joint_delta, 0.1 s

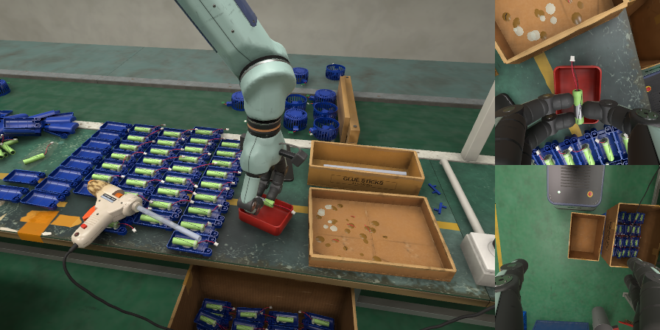R joints -33 41 -1 96 -38 65 -62, 530 48 257, 0 0 -100, 0 100 0, 152, tips 0 -92 177, 15 90 178, -15 90 178. L joints 42 39 4 97 -43 41 46, 488 580 43, 0 0 -100, -32 -95 0, 8, tips 0 17 159, 15 -14 160, -15 -14 160. Torso joints 530. Camera 551 78 528, -14 78 -61, 98 17 -1

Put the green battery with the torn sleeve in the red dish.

L499510497497500491506492t500495497i500504498m500504498
